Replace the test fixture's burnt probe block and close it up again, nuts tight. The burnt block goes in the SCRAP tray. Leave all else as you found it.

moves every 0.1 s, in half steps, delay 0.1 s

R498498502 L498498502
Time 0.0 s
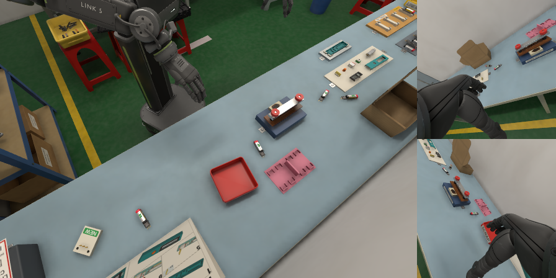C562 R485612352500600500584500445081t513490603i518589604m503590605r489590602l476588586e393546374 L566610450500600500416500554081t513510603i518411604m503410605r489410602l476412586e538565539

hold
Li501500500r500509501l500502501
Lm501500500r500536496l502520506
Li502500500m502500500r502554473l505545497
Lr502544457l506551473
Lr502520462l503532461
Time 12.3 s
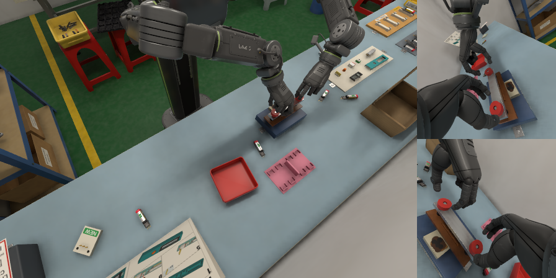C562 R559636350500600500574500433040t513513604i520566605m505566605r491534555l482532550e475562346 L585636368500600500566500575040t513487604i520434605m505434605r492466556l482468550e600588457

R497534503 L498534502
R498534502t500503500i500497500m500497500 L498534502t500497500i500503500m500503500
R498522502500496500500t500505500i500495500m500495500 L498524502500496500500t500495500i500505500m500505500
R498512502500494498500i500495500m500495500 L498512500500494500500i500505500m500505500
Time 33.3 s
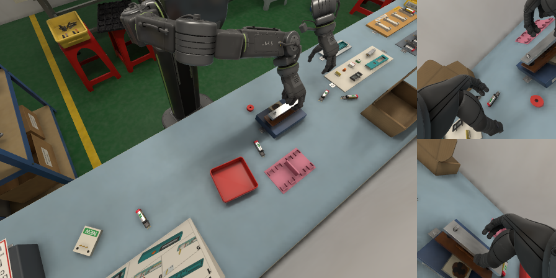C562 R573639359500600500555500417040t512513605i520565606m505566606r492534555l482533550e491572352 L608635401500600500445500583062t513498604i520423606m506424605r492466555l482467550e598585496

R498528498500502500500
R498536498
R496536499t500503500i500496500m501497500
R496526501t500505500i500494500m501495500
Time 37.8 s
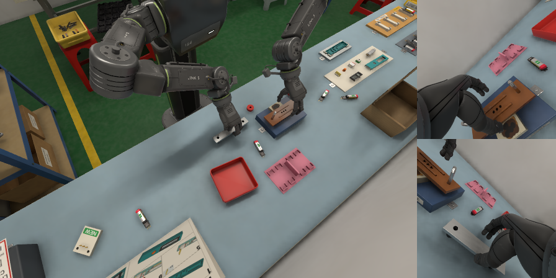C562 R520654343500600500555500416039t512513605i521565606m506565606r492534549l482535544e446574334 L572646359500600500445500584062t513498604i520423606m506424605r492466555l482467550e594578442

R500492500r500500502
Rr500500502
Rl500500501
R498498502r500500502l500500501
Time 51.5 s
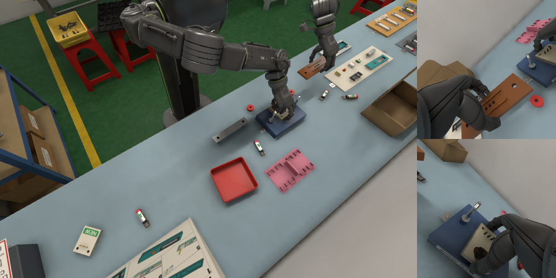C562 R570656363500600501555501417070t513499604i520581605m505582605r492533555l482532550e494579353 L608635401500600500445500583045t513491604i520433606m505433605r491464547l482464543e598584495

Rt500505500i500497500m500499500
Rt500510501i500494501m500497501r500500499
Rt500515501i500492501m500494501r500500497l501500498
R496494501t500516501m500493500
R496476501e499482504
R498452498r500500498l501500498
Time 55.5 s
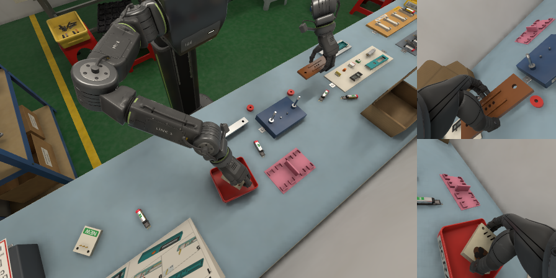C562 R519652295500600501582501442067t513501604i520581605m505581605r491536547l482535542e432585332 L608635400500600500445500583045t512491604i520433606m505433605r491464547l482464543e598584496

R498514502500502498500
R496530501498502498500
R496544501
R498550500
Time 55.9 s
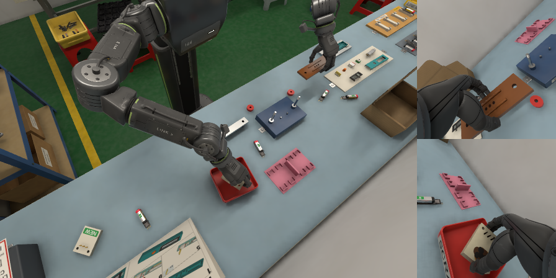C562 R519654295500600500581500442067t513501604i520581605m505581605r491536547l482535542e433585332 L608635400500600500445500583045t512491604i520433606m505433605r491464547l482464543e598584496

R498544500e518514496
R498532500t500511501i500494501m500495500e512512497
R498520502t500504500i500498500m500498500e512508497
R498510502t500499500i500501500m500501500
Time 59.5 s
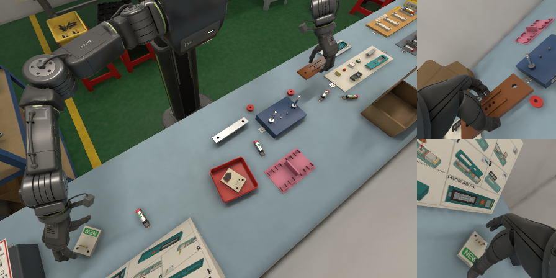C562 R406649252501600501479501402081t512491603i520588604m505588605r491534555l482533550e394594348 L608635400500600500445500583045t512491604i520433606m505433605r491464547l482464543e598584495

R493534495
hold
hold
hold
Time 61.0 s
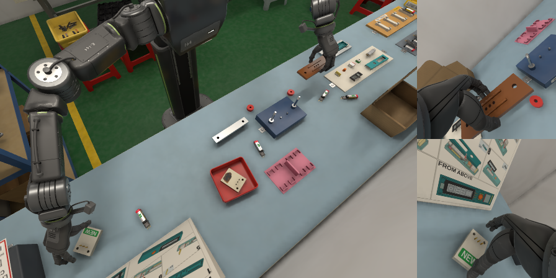C562 R404655250500600500475500403081t512491603i520588604m505588605r491534555l482533550e397595346 L607635400500600500445500583045t512491604i520433606m505433605r491464547l482464543e598584495

R502548502t500503501i500494501m500498500
R500534502t500505501i500492501m500496500
Ri500493501m500495500
R501506504i500495500m500495500
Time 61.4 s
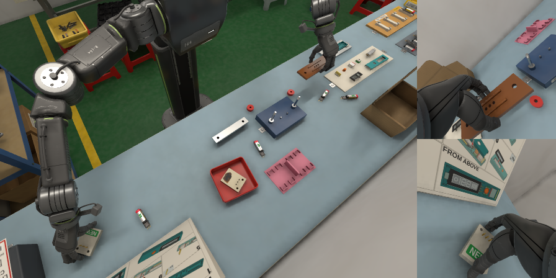C562 R404663250500600501475501403079t512493604i520583605m505586605r491534555l482533550e399596344 L608635400500600500445500583045t512491604i520433606m505433605r491464547l482464543e598584495

R501502504i500499500m500495500
Ri500501500m500495500
Rt500496499m500495500
Rt500499500i500498500m500499500
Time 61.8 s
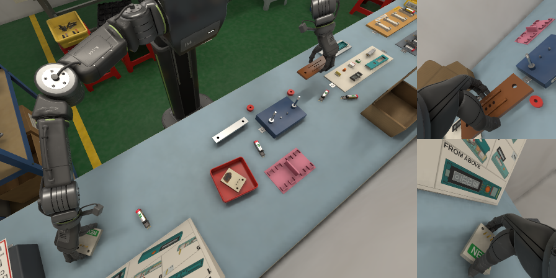C562 R404664250500600501476501403072t512496605i520581605m505581605r491534555l482533550e399597344 L607635400500600500445500583045t512491604i520433606m505433605r491464547l482464543e598584496

Rt500505502i500495501m500498500r500500499l501500499
Rt501513503i500493501m500496500r500500497l501500498
R500494502t501514502i500493501m500494500
R500476502l501500498 Lt502485498
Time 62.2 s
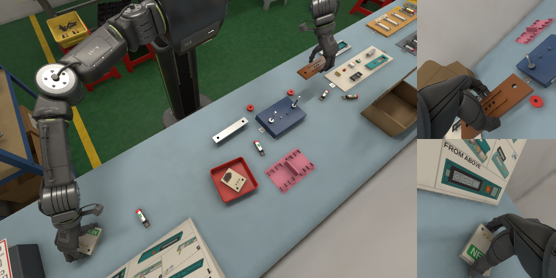C562 R404664250500600501476501403070t512496605i520579606m505579605r491534554l482533549e399597344 L608635400500600500445500583045t512491604i520433606m505433605r491464547l482464543e598584495

R505458505t500511501i499493500r500500498l501500498
R525454519498498500500r500500498
R547460537498494500500r500500498l500500498
R576468555500488500500r500500498l500500498
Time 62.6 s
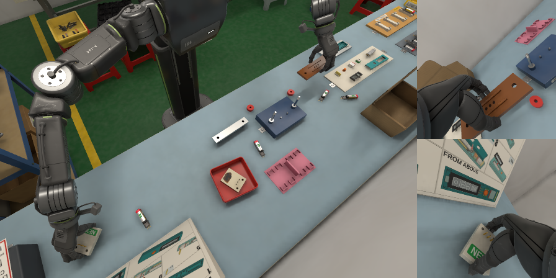C562 R405660251500600500476501403068t513497605i520578605m505578605r492534552l483533546e397596345 L607635400500600500445500583045t513491604i520433606m505433605r491464547l482464543e598584495

R597474569500486500500
R611476578500484500500r500501498l500501498
R618476582500484498500
R620476582500482498500
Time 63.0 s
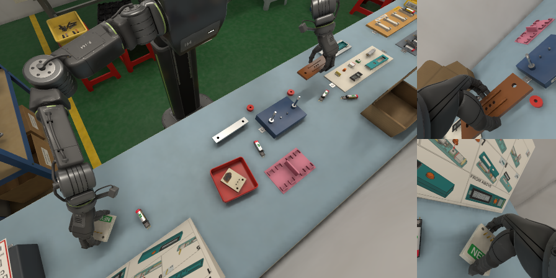C562 R419655260500600500482500402068t512497605i520578605m505578605r492534549l482533544e391596350 L607635400500600500445500583045t513491604i520433606m505433605r491464547l482464543e598584495

R621478584502482498500r500501498l500501499
R619478584502482500500
R619480584502482500500 Lt499485499
R619478584502482500500
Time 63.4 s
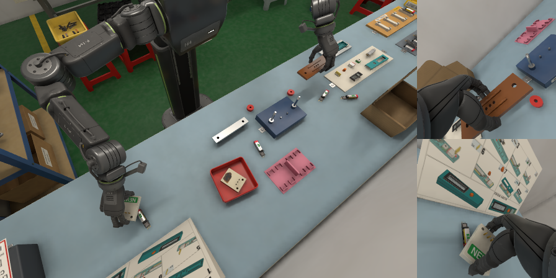C562 R438652273500600500492500400068t512497605i520578605m505578605r492535547l482534543e389596352 L608635400500600500445500583045t513491604i520433606m505433605r491464547l482464543e598584495

R619480584502482500500
R621480584502482500500e534480470 Le500500498
R621480584502482500500e545476463
R618480582502482500500e551470462
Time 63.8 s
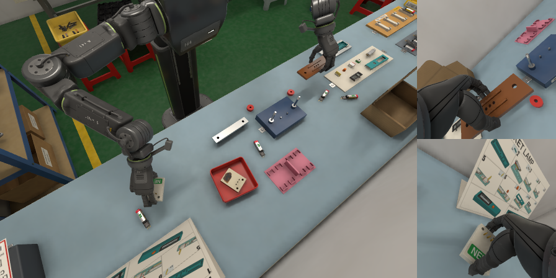C562 R458649286500600500501500400068t512497605i520578605m505578605r492535547l482534543e392595349 L608635400500600500445500583045t512491605i520433606m505433605r491464547l482464543e598584495

R619480584502482500500
R618480582500482500500
R618478582500482500500
R618480582502482498500
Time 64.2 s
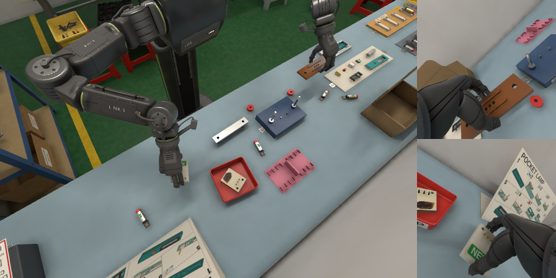C562 R477645299500600500511500401068t512497605i520578605m505578605r492535547l482534543e401590343 L608635400500600500445500583045t512491605i520433606m505433605r491464547l482464543e598584495

R619480584502482498500e596458461
R619480584502482498500e612438467
R617478583500482500500e617430474
R617478583500482500500e626428485
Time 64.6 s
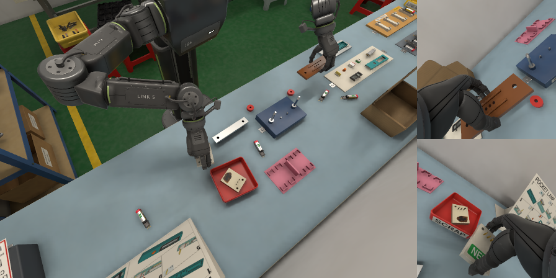C562 R497642312501600500521500402068t512497605i520578605m505578605r492535547l482534543e416583336 L608635400500600500445500583045t512491605i520433606m505433605r491464547l482464543e598584496

R615478583500484500500t499511502i500493501r500501500l500501500e628432494
R616478581500484500500e632432506
R616478581500484500500e633438516
R616478581502482498500e628452521
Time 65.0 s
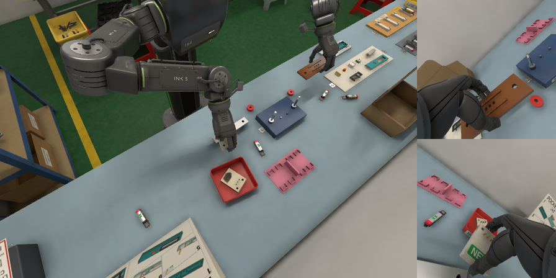C562 R516639325500600500530500405069t512497605i520578606m505578605r492536547l482535543e437572334 L608635400500600500445500583045t512491605i520433606m505433605r491464547l482464543e598584496

R617478583502482498500e626454532
R617478583500482498500e624458540 Lt502485498
R617478583500482498500e621470545
R616478581500482500500e613484547
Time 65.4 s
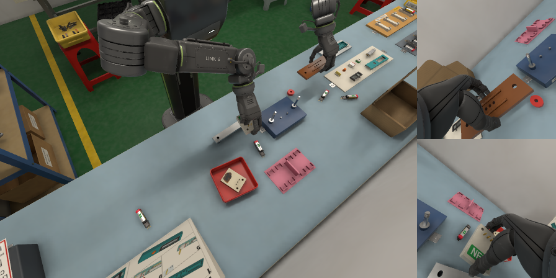C562 R535636338500600500539500408069t511497605i520578606m505578605r492536547l482535543e458564339 L608635401500600500445500583045t512491605i520433606m505433605r491464547l482464543e598584496

R614480581500482500500t501511501i500494500e607496548
R614480581502482498500e603504551
R612484580502484498500
R600504572500486498500
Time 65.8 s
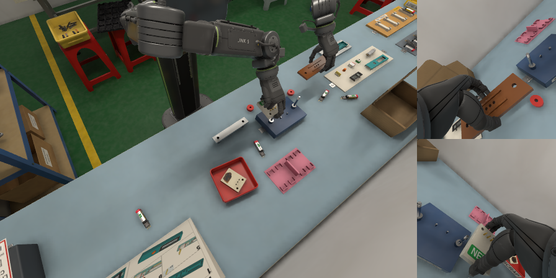C562 R554633351499600500548500412068t512497605i520578605m505578605r492536547l482535543e476562347 L608636401500600500445500583045t513491605i520433606m505433605r491464547l482464543e598584496

R583532560500488498500 Lt499485498i500506499
R553568537
R527596519500494498500
R508598507t502510502i499494501
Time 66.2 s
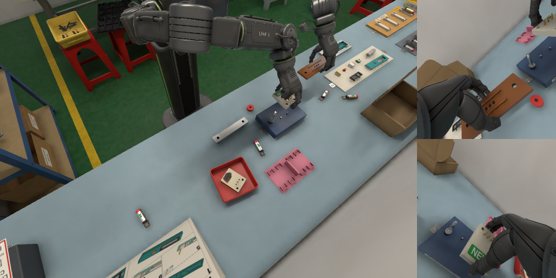C562 R569637362500600500554500416068t512497605i520578605m505578605r492536547l482535543e490567354 L608635401500600500445500583045t512491605i520433606m506433605r491464547l482464543e598584496

R500582502
R498552500
hold
R496508501
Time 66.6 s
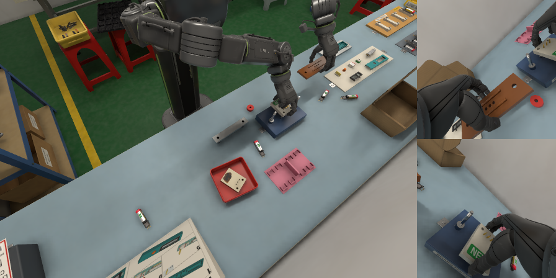C562 R571651363500600500555500417069t513497605i520578606m505578606r492536547l482535543e494575354 L608635400500600500445500583045t512491604i520433605m506433605r491464547l482464543e598584496

hold
hold
Rt499511501 Lt502485498
hold
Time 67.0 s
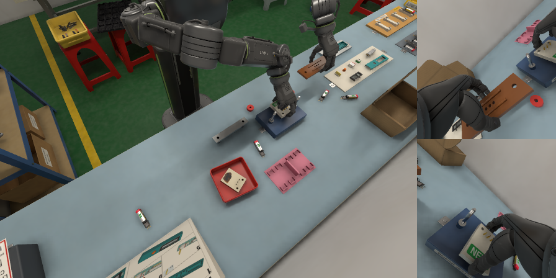C562 R571652363500600500555500417069t513497605i520578606m505578606r492536547l482535543e494576354 L608635401500600500445500583045t512491604i520433605m506433605r491464547l482464543e598584496

hold
R496498499
R493498497
hold
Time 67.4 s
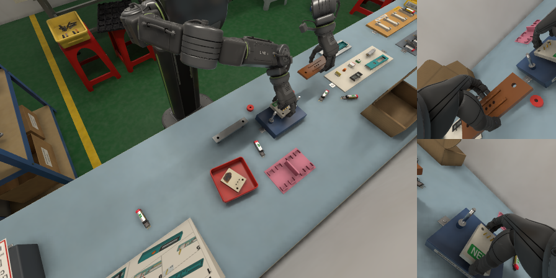C562 R571652363500600500555500417068t512497605i520578606m505578605r492536547l482535543e494576354 L608635401500600500445500583045t513491604i520433605m506433605r491464547l482464543e598584496

hold
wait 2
R498498502
R498500502498500500500
R498506502
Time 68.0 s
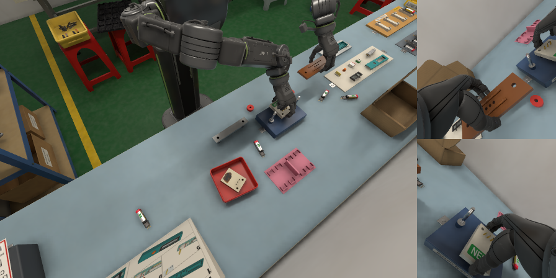C562 R570652362500600500555500417068t512497605i520578606m505578605r492536547l482535543e494576353 L608635401500600500445500583045t513491604i520433605m506433605r491464547l482464543e598584496

R498516502
R498522500
R498524500 Lt500485498
R498518500
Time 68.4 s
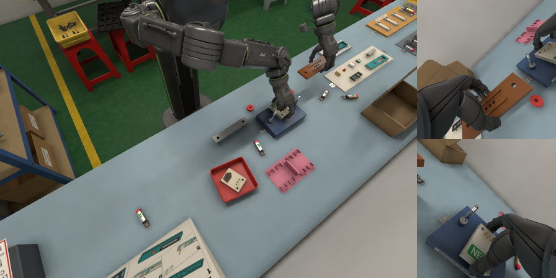C562 R571655363500600499555499417068t512497605i520578606m505578605r492536547l482535543e495577354 L608635401500600500445500583045t513491604i520433605m506433605r491464547l482464543e598584496

hold
R496502501
hold
hold
R498500500t500507501i500495500m500495500
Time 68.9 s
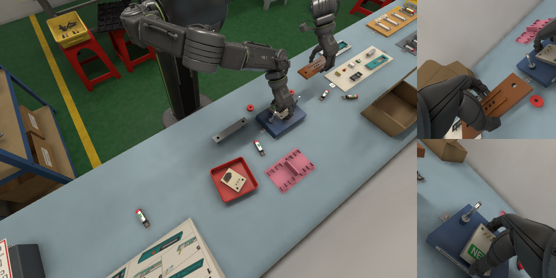C562 R571657363500600499555499417068t512497605i520578606m505578605r492536547l482535543e495579354 L608635401500600500445500583045t513491604i520433605m506433605r491464547l482464543e598584496

Rt500502500i500498500m500498500
Rt500499500i500501500m500501500
R496498501t500499500i500502500m500502500
R496480501t500499500i500502500m500502500
R496458501t500498500i500502500m500503500
R498432500t500497499i500503500m500504500
R494418499i500505500m500506500r500500502l500499501e482452502 L495496497
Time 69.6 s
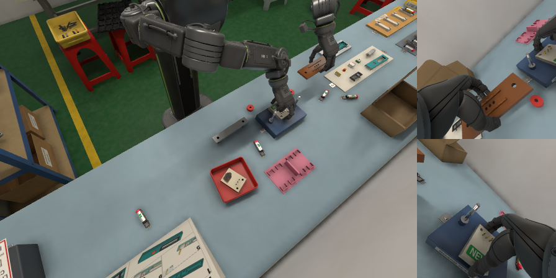C562 R571654363500600499555499417074t512495605i520581606m505581605r492536547l482535543e494578354 L608636401500600500445500583045t513491604i520433605m506433605r491464547l482464543e598584496

R485410495t501499500r500500503l500498504 L482496483
R467416489t501504501i500497500m500497500r500498508l501498507 L468496464
R438434477t501510501i500489500m500490500 L446496440
R409458467t500512500i500490500m500489500 L429496421500502500500
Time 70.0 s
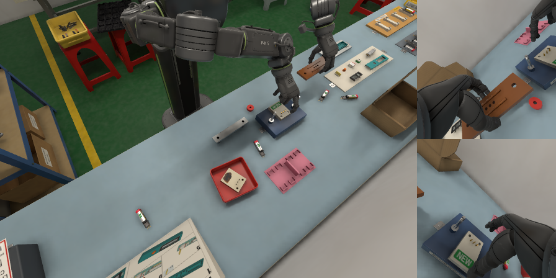C562 R569641362500600499555499417079t512493604i520585606m505586606r492535551l482533546e490569353 L606635398500600500444500583045t513491604i520433605m506433605r491464547l482464543e598582493

R386474457502498500500t500510499i500491499m500489499e399466452 L418496407
R376482456t500509500i500490500m500488500 L413494402
R371486455t500501500i500499500m500499500 L411494403
R371488455t500507500i500497500m500497500r500500499 L411494401498502498500
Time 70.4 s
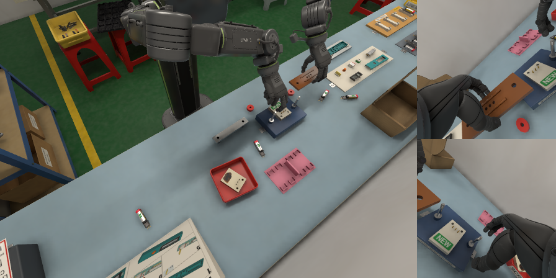C562 R553635356501600499556499417051t513507605i520571605m505571605r492534555l482533550e475563345 L595635385500600501445499584045t513491604i520433605m506433605r491464547l482464543e600577477

R371490455502498502500t500503500i500496500m500497500r500499500e369492465 L411494401e476476372
R373494454t500503500i500495500 L413496402e471478375
R385512460t500502500i500499500m500498500 L422498415e468484390
R402534466t500508499i499497499m500497499r500500499l500500499 L436502430e470494410
